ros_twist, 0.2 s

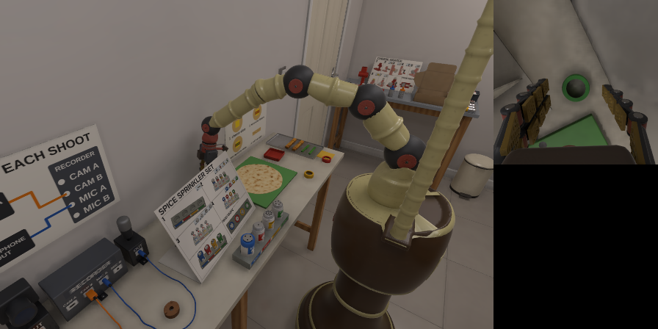R 773 210 934, 7 16 -98, 91 -42 0, 79. Base. Camera 51 953 1695, 46 -70 -55, -83 -56 1

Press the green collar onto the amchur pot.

twist: {linear: {x: 0.002, y: 0.000, z: -0.068}, angular: {x: 0.00, y: 0.00, z: 0.00}}
gripper: {position: 0.079}
cmd_vel: {linear: {x: 0.000, y: 0.000}, angular: {z: 0.00}}
